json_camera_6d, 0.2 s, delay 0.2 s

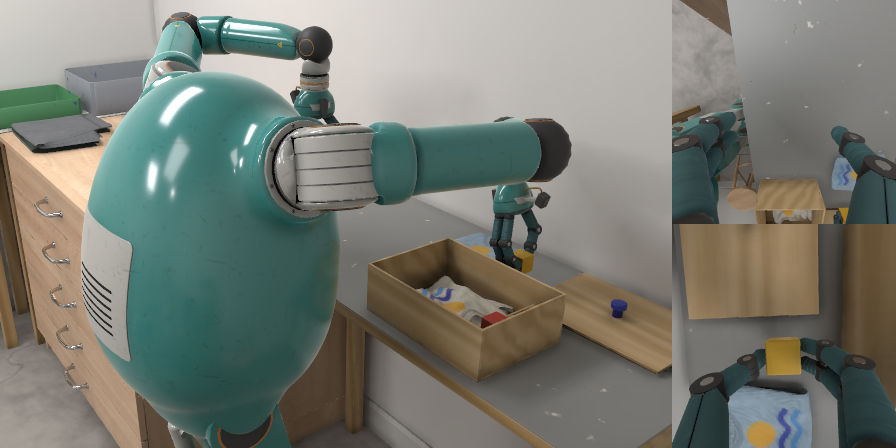R 353 63 1399, 16 97 20, -79 24 -56, 31, tips 0 -25 145, 12 23 146, -12 23 146. L -45 -140 1536, -1 92 40, 85 -20 49, 105, tips 0 62 146, 12 -60 147, -12 -61 147. Base. Camera 677, 1 -92 -40
{"right": {"position": [0.353, 0.063, 1.399], "rotation": [0.591, 0.067, -0.804, -0.791, 0.242, -0.562], "gripper": 0.031, "thumb": [0.000, -0.025, 0.145], "index": [0.012, 0.023, 0.146], "middle": [-0.012, 0.023, 0.146]}, "left": {"position": [-0.045, -0.140, 1.536], "rotation": [-0.531, -0.344, 0.774, 0.847, -0.204, 0.490], "gripper": 0.105, "thumb": [0.000, 0.062, 0.146], "index": [0.012, -0.060, 0.147], "middle": [-0.012, -0.061, 0.147]}, "base": [0.000, 0.000, 0.000]}

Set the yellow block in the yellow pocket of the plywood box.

{"right": {"position": [0.352, 0.033, 1.385], "rotation": [0.591, 0.067, -0.804, -0.791, 0.241, -0.562], "gripper": 0.016, "thumb": [0.000, -0.019, 0.144], "index": [0.012, 0.019, 0.145], "middle": [-0.012, 0.019, 0.145]}, "left": {"position": [-0.045, -0.140, 1.536], "rotation": [-0.531, -0.345, 0.774, 0.847, -0.205, 0.490], "gripper": 0.106, "thumb": [0.000, 0.062, 0.146], "index": [0.012, -0.061, 0.147], "middle": [-0.012, -0.060, 0.147]}, "base": [0.000, 0.000, 0.000]}
